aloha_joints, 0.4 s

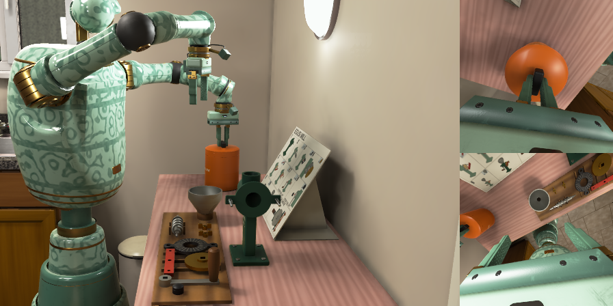R joints 122 8 -93 87 -100 113 -138, 411 19 377, 0 0 -100, 0 -100 0, 110. L joints 100 73 -103 113 118 -98 6, 407 374 174, 0 0 -100, -89 -45 0, 16. Torso joints 390. Base. Camera 805 -1391 530, -20 96 -21, 98 21 2
[1.742, 1.276, -1.799, 1.967, 2.060, -1.713, 0.106, 0.15, 2.127, 0.146, -1.626, 1.523, -1.746, 1.966, -2.413, 1.00, 0.390, 0.000, 0.000, 0.000]

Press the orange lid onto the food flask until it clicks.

[1.740, 1.277, -1.798, 1.966, 2.060, -1.712, 0.105, 0.36, 2.125, 0.146, -1.627, 1.524, -1.747, 1.965, -2.412, 1.00, 0.390, 0.000, 0.000, 0.000]
